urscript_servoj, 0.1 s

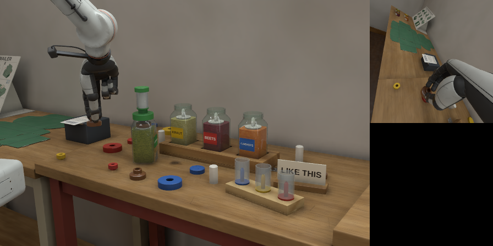R joints 29 6 128 49 46 -118, 527 -102 127, 6 2 -100, 86 50 6, 14, tips 21 49 175, 33 86 178, 9 83 176, -14 58 81, -31 59 74. Torso joints 517. Base. Camera -568 -695 393, 93 27 -24, 27 -96 -3
servoj([0.5072, 0.1003, 2.2365, 0.8486, 0.8027, -2.0578])
rq_move(229)
set_thumb([0.021, 0.049, 0.175])
set_index([0.033, 0.086, 0.178])
set_middle([0.009, 0.083, 0.176])
set_ring([-0.014, 0.058, 0.081])
set_little([-0.031, 0.059, 0.074])
set_torso([0.517])
set_base([0.000, 0.000, 0.0000])

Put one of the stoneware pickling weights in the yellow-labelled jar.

servoj([0.5505, 0.0751, 2.1307, 0.6777, 0.9236, -1.9488])
rq_move(255)
set_thumb([0.023, 0.059, 0.172])
set_index([0.032, 0.080, 0.176])
set_middle([0.009, 0.081, 0.175])
set_ring([-0.014, 0.060, 0.080])
set_little([-0.030, 0.059, 0.072])
